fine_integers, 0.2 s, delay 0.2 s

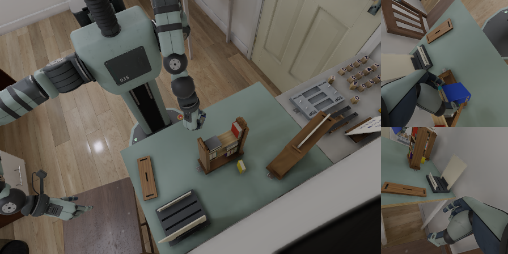R 442 -362 141, -18 25 -95, 81 58 0, 38, tips 13 5 105, 13 74 105, 5 37 62, -8 34 56. L 397 136 196, -2 60 -80, -45 71 54, 24, tips 13 -13 104, 13 -61 105, 5 -38 53, -9 -36 47. Base. Camera 744 -22 891, -44 15 -89, 47 88 -9
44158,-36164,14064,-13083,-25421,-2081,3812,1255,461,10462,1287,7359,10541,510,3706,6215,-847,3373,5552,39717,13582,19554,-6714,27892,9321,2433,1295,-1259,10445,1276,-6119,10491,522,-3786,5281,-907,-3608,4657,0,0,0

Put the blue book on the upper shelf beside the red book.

44155,-36219,14054,-13079,-25418,-2096,3808,1259,452,10458,1240,7372,10539,511,3710,6186,-845,3373,5562,43805,16299,22285,-14169,24037,8993,884,1385,-2623,10249,1423,-4835,10202,522,-3788,5272,-910,-3611,4649,1,23,-2
